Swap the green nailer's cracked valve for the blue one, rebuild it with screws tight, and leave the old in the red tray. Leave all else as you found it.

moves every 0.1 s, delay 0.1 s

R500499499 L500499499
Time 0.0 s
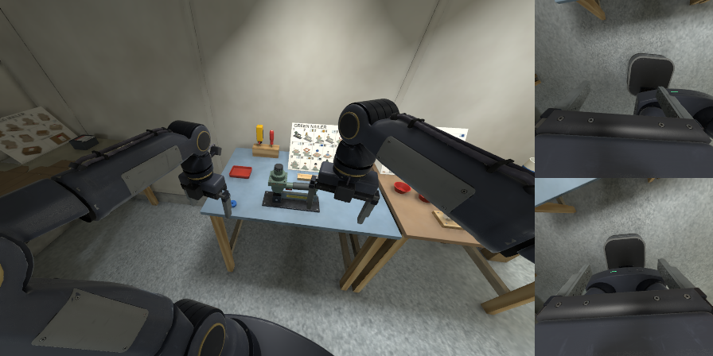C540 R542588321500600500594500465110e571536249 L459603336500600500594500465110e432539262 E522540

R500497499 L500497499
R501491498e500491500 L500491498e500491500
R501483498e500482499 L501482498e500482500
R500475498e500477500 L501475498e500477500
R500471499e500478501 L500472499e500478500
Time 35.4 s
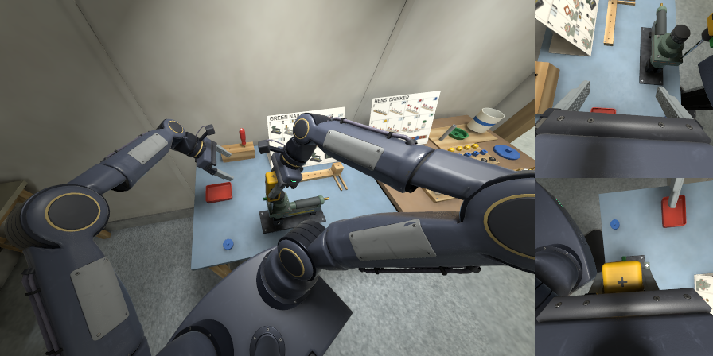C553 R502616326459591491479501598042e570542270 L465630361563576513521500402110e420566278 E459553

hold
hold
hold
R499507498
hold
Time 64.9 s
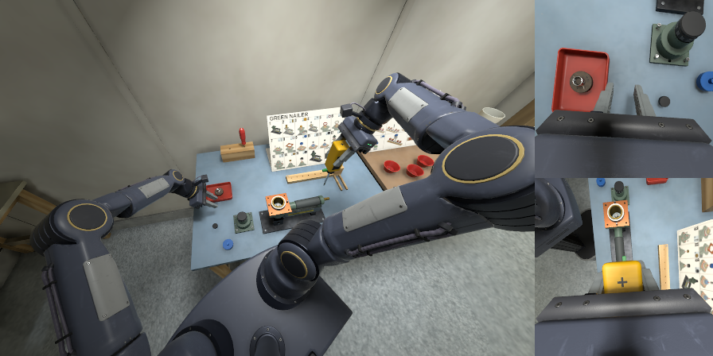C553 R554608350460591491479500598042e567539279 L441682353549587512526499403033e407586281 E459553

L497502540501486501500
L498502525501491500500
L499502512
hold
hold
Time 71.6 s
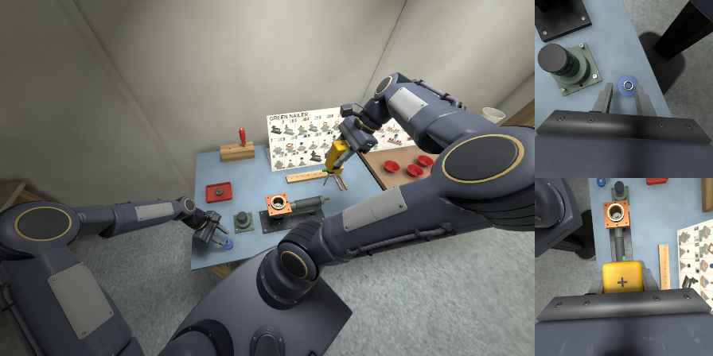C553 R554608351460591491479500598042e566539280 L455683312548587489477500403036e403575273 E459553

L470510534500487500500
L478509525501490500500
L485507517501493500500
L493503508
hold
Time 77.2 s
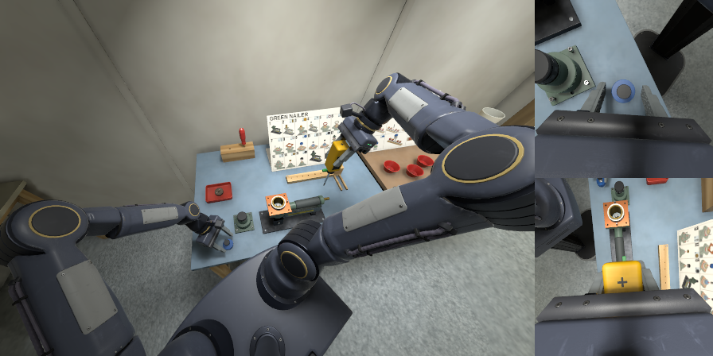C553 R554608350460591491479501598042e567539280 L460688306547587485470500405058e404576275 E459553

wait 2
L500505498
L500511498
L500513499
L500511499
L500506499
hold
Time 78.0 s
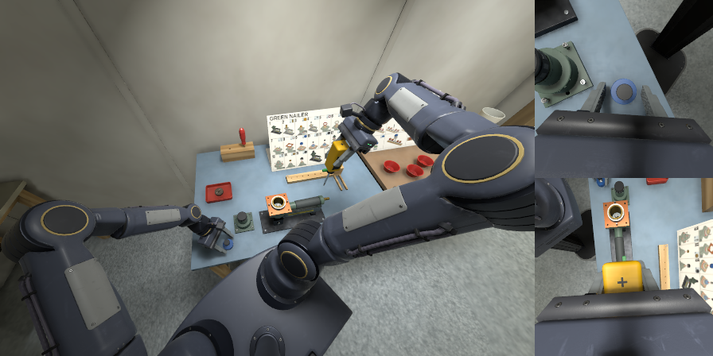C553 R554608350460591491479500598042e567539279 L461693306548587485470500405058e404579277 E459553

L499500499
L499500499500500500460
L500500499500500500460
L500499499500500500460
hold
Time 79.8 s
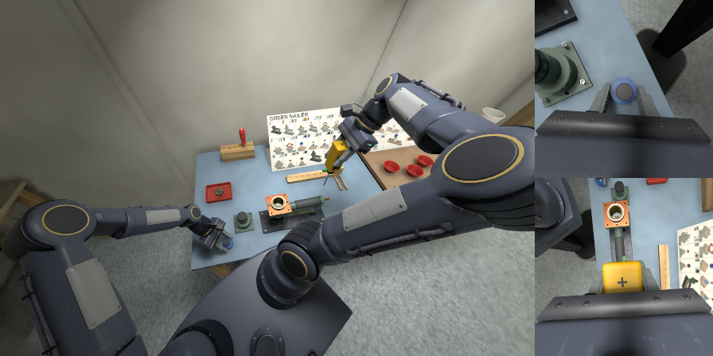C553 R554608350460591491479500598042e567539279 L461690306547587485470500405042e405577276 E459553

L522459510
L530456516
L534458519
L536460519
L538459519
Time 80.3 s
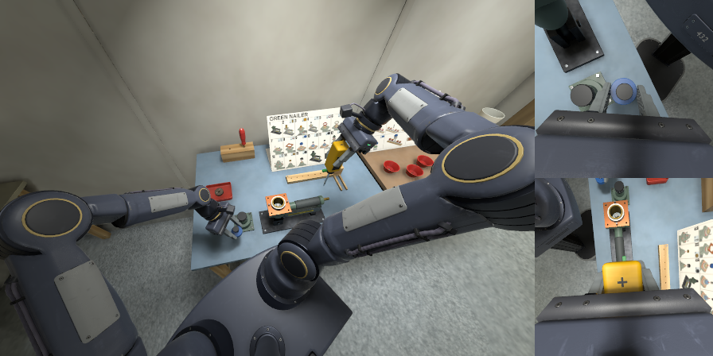C553 R554608350460591491479500598042e566539280 L474671313547587485470500405042e413567274 E459553

L538459519
L537460519
L538461520
L539463521
L541469521
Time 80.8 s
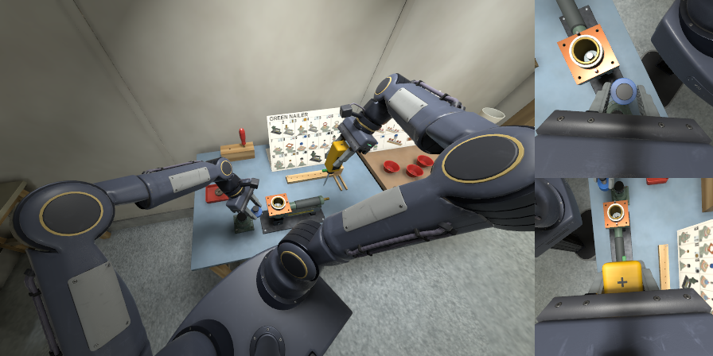C553 R554608350460591491479500598042e566539279 L495649326547587485470500405042e430560277 E459553

L543475521e536505511
L538490518
L530503514
L516511508
L506511502
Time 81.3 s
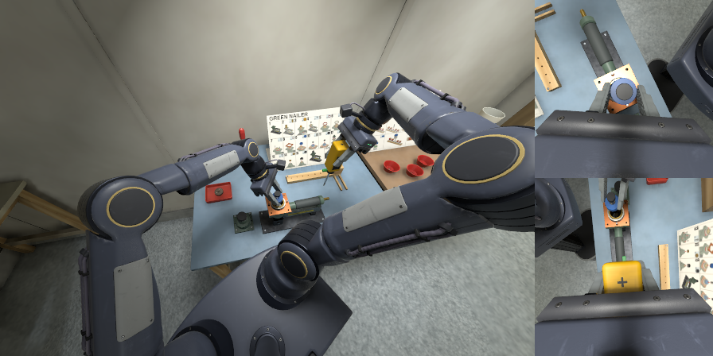C553 R554608350460591491479500598042e566539279 L512645335547587485469500405042e444565283 E459553

hold
L499502498
hold
hold
L500499499
hold
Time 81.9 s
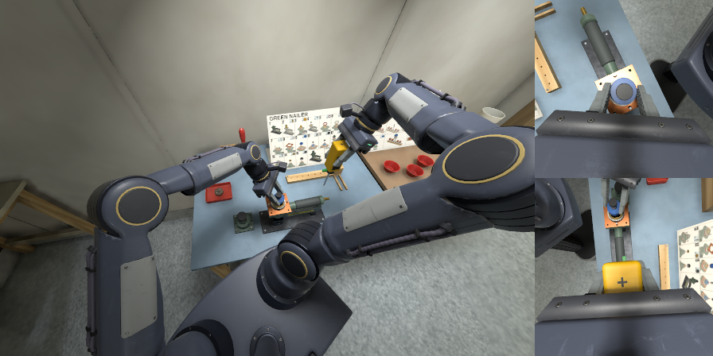C553 R554608350460591491479500598042e566539279 L512647335547587485470500405042e444566283 E459553

L500501499
L500506499
L499509499
L499509499
L499508499
L500507498
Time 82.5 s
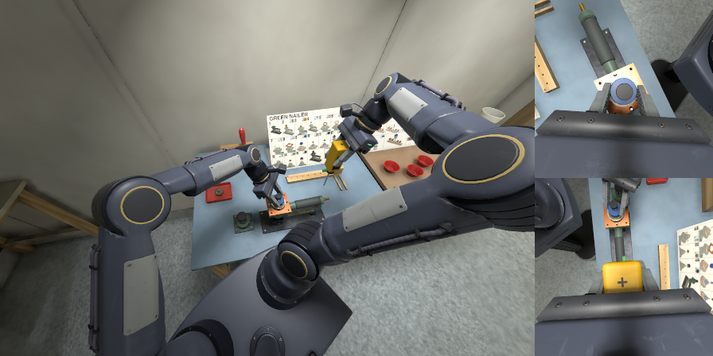C553 R554608350460591491479501598042e566539279 L512650335548587485470500405042e444568285 E459553

L500505498
hold
hold
L499501499500500500516
hold
hold
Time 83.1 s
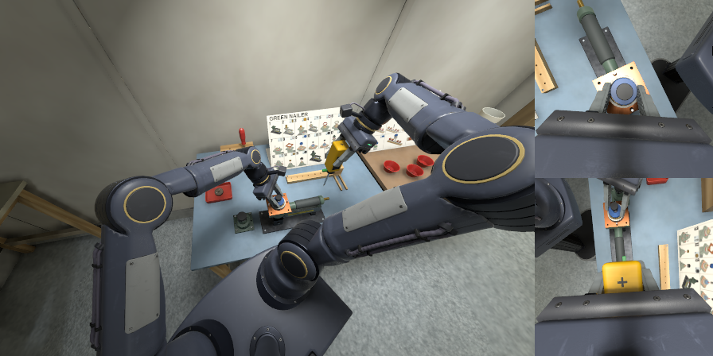C553 R554608350460591491479500598042e566539279 L512652335548587485470500405042e444569285 E459553

hold
hold
L500499498
L500495498
L500487499
L499478499500500501530
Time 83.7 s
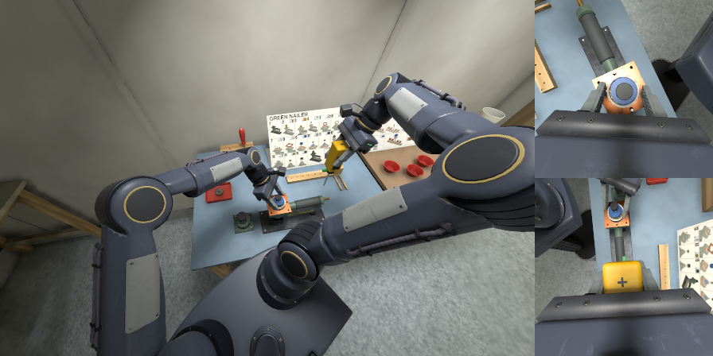C553 R554608350460591491479501598042e566539279 L512651335548587485470500405058e444568285 E459553

L498471498
L490473498501497503500
L479482497503492507500
L468499496503489510500
L462514496503488512500
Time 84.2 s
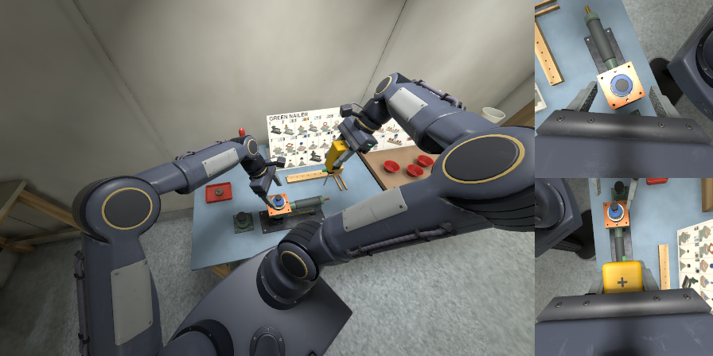C553 R554608350460591491479501598042e566539279 L506640335542590490477500403088e442558277 E459553

L461526496502487513500
L464532496502487514500
L466536496501486514500
L467538496500486514500
L468537496500487513500e521504505
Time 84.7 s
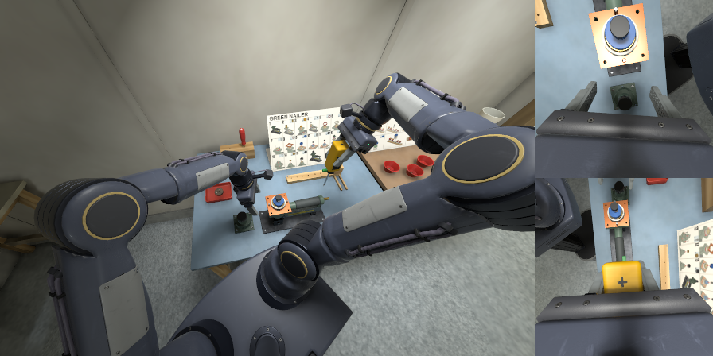C553 R554608350460591491479500598042e566539279 L489654333523597499498500400088e444555275 E459553

L469537495499487514500e524507507
L473531495499489512500e520509507
L480523496499492509500
L488513497500495505500
L494505498
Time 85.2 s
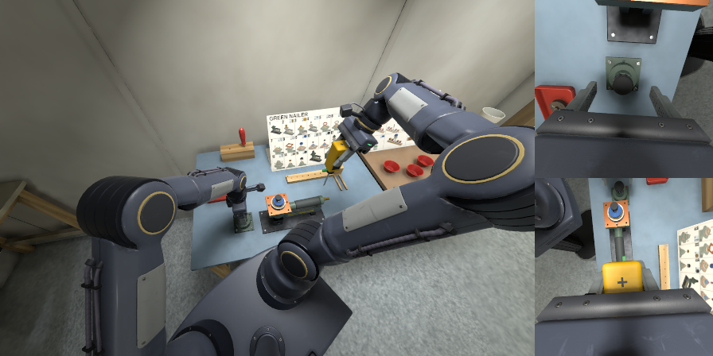C553 R554608350460591491479501598042e566539279 L475671332502600500519499402088e453559278 E459553

hold
L500499499
hold
hold
L500507499
L500515499
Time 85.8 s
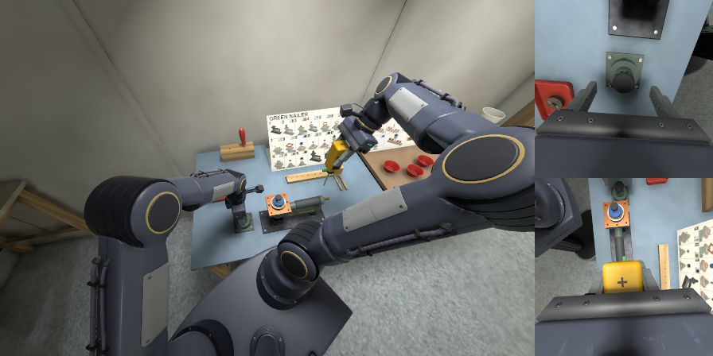C553 R554608350460591491479500598042e566539279 L473673332500600500521500402088e454559279 E459553

L499524499
L499529499
L499532499
L500530499
L500523499
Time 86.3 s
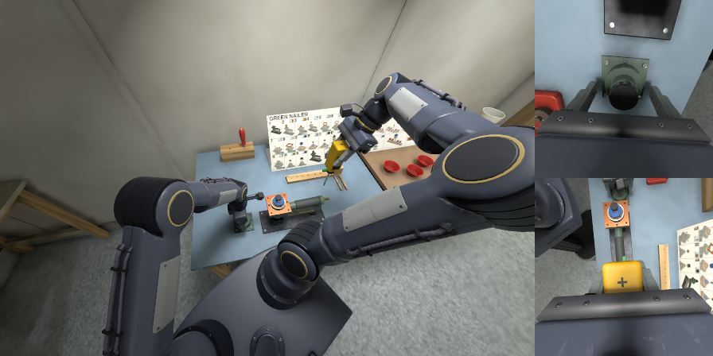C553 R554608350460591491479500598042e566539279 L473689332500600500521500402088e455569285 E459553

L500515499
L500507499
hold
hold
L500499499500500500460
L500499499500500500460
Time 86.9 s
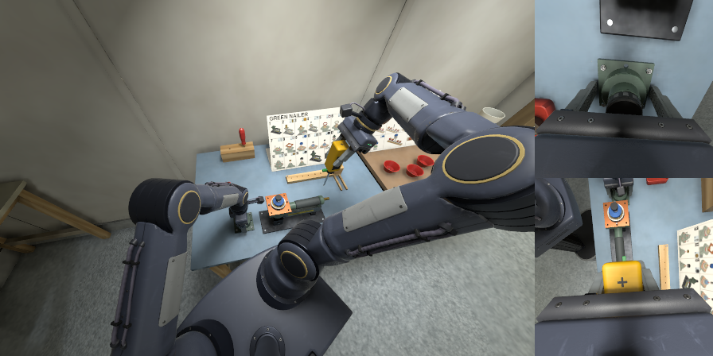C553 R554608350460591491479500598042e566539279 L473693332500600500521500402088e456572287 E459553

L500499498500500500460
L500499498500500500460
L500499499500500500460
L500499499500500500490
L500499499500500500490
L500499499500500500490
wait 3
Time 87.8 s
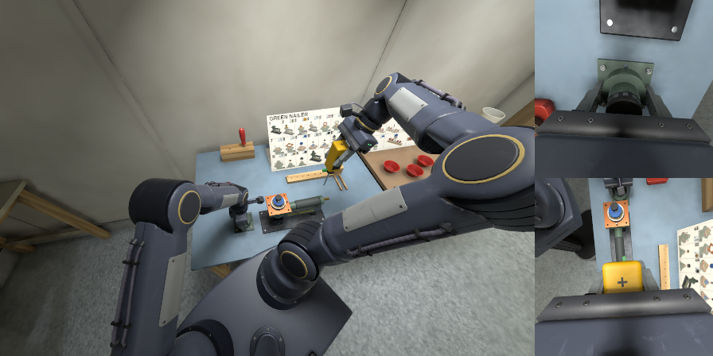C553 R554608350460591491479500598042e566539279 L473693332500600500521500402068e456572287 E459553

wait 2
L500496499
L500493499
L500489499
L501485499
L503472499
L507459499
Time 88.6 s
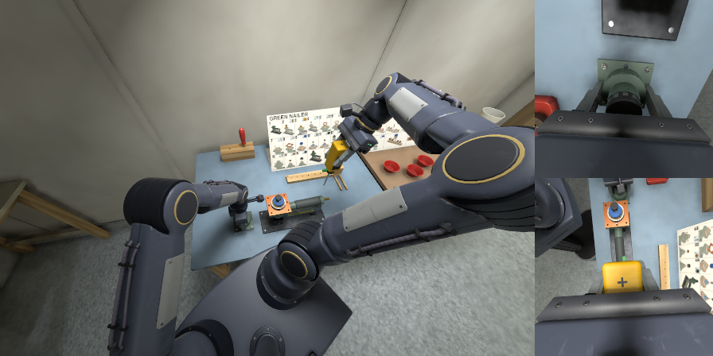C553 R554608350460591491479501598042e566539279 L473689332500600500521500402068e455570286 E459553

L510448500
L513445500
L515444500e506475478
L516445499
L520444500
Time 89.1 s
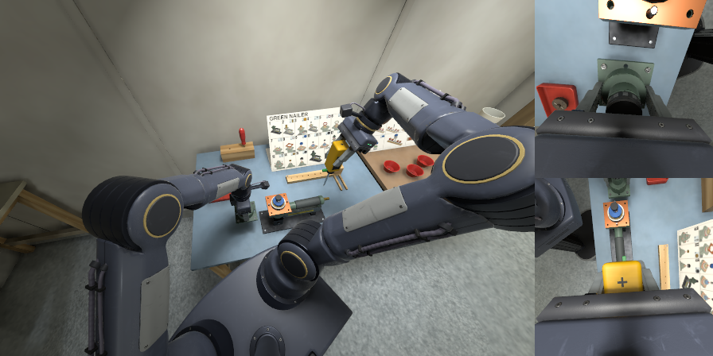C553 R554608350460591491479501598042e566539279 L480662332500600500521500402068e457554273 E459553

L525448501
L531454502
L538458503
L544464503
L545473503
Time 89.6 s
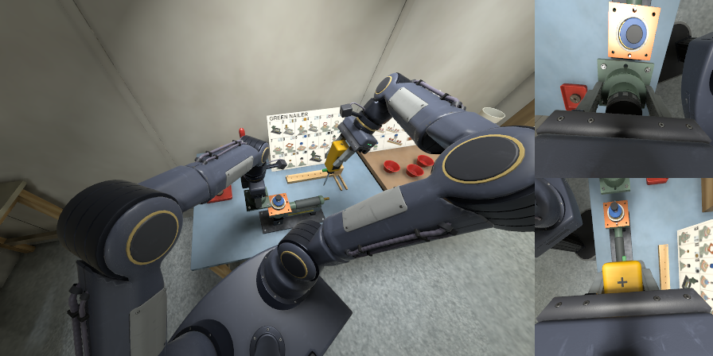C553 R554608350460591491479500598042e566539279 L493639334500600500521500402068e461550269 E459553

L539489503
L531503502
L516510500
L506509499
L500505499
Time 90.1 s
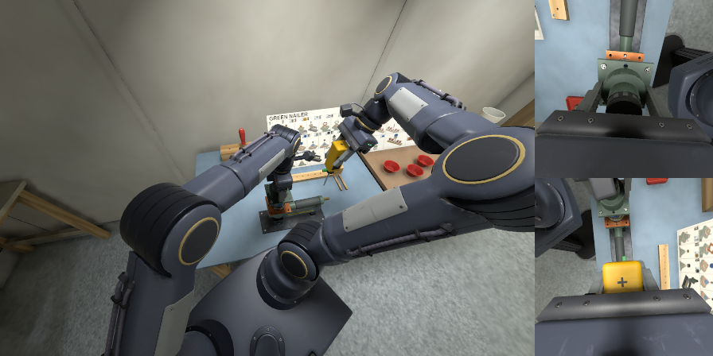C553 R553608350460591491479500598042e566539279 L511635335500600499521499402068e472555271 E459553

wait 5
L499499499
hold
hold
hold
L499506498
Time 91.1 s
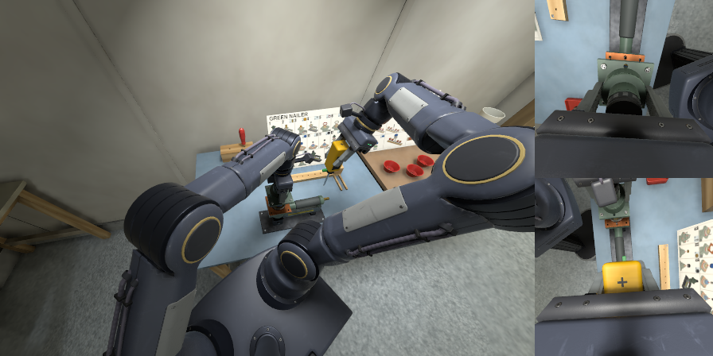C553 R554608350460591491479500598042e566539279 L511637336500600500521500402068e472556271 E459553

L499514498
L499523499
L500526499
L500522499
L499515499
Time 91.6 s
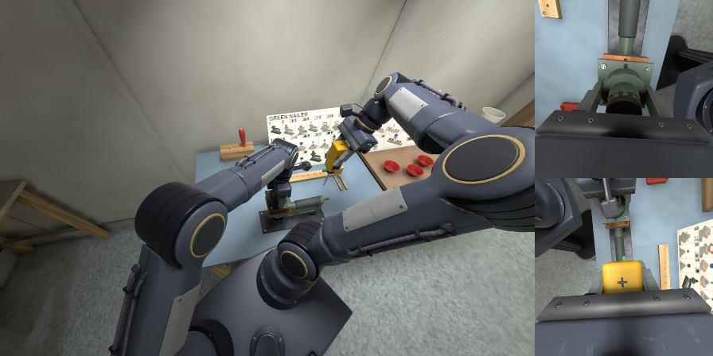C553 R554608350460591491479500598042e566539279 L511647336500600499521499402068e473558273 E459553

L499508499
L499506498
L500506498
L500506499
L500505499
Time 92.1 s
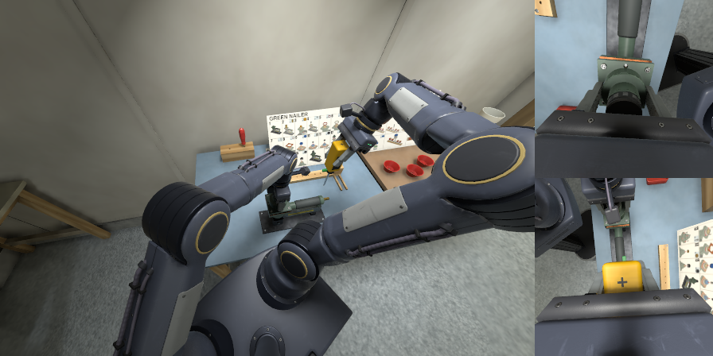C553 R554608350460591491479500598042e566539279 L511652336500600500521500402068e473560275 E459553

L500504499
L500502498
hold
hold
L499501499500500500520
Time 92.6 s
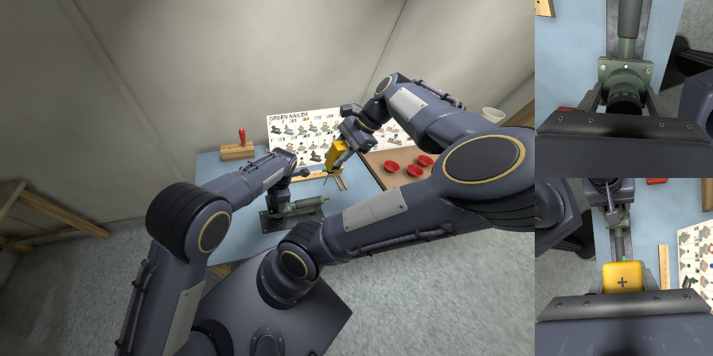C553 R554608350460591491479500598042e566539279 L511654336500600500521500402068e473561276 E459553

hold
hold
hold
hold
hold
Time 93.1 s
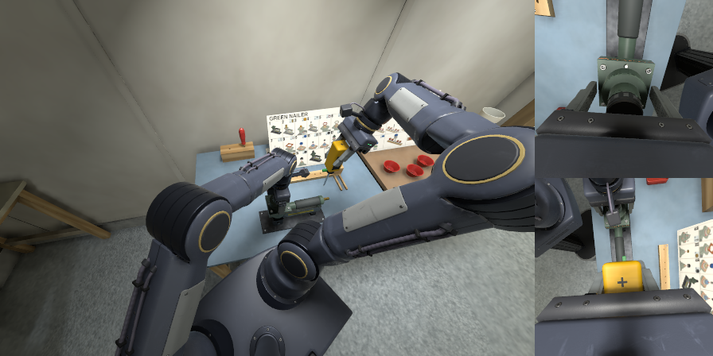C553 R554608350460591491479500598042e566539279 L511654336500600500521500402088e473561276 E459553

L500498498
L500491499
L500483499
L499470498501500496500
L499461497502500492500e484479487
L497462496503500488500
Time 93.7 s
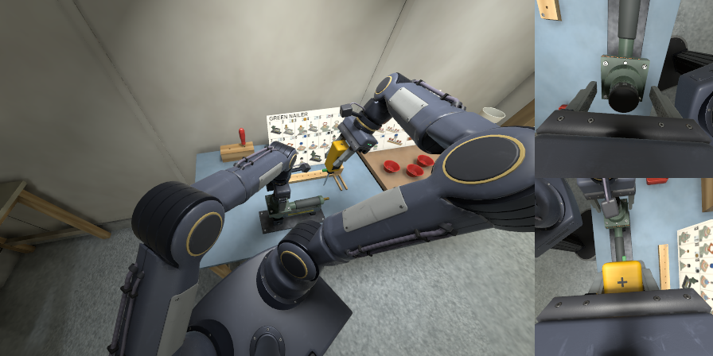C553 R553608350460591491479501598042e566539279 L511643335506600501521500402088e469556272 E459553

L498468496504500484500
L498476496504500482500
L498481497503500482500
L498486497503500481500
L498488496503500481500
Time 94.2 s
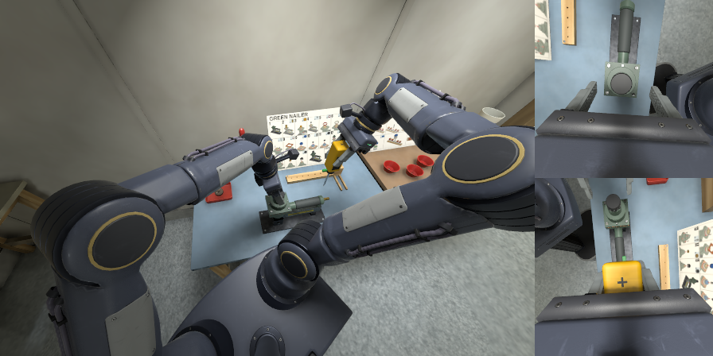C553 R554608350460591491479500598042e566539279 L510632334532594507521500402088e456548267 E459553

L498489496504500481500
R499498498 L499490496504500482500
R494499498 L499491496504500482500
R487499497 L499491496503501482500
R475498496 L498491496503501482500
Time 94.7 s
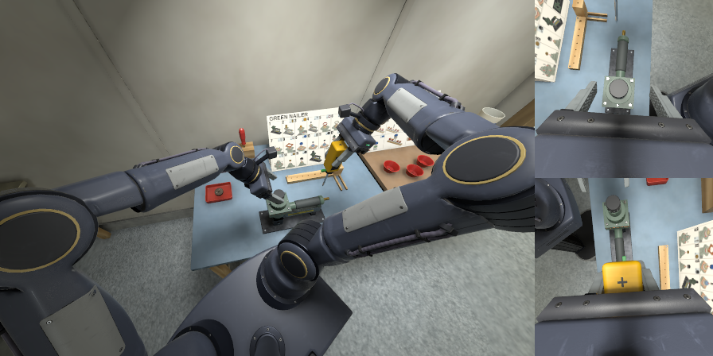C553 R552608350460591491479500598042e566539279 L510627333561578514521500402088e436548265 E459553

R464498495 L498491496503500482500
R456498495 L498492496503500484500
R454498494 L498494497503500488500
R455498494 L499496498502500493500
R460498494
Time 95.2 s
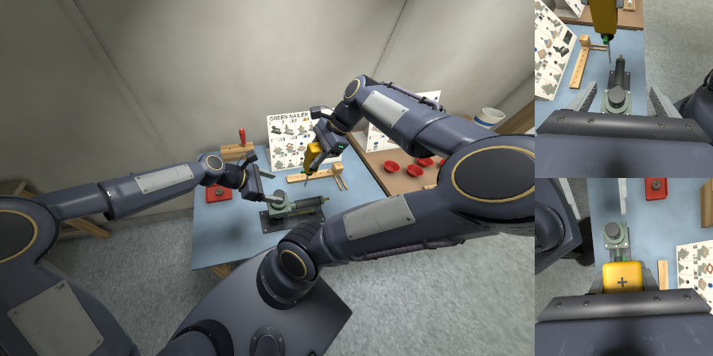C553 R530608348460591491479501598042e567540277 L509623332580558518521501402088e417556267 E459553

R471498496
R481498497
R491498497
R497498498
hold
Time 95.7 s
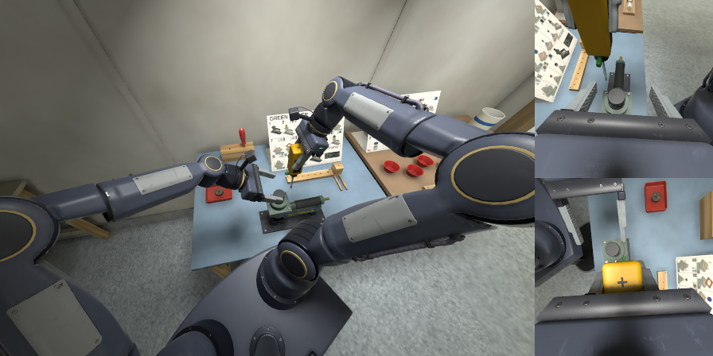C553 R521608347460591491479501598042e567540278 L509623332580558518521500402088e417556267 E459553

hold
L506500500
L513500501
L517501502
L516500502
L514500501
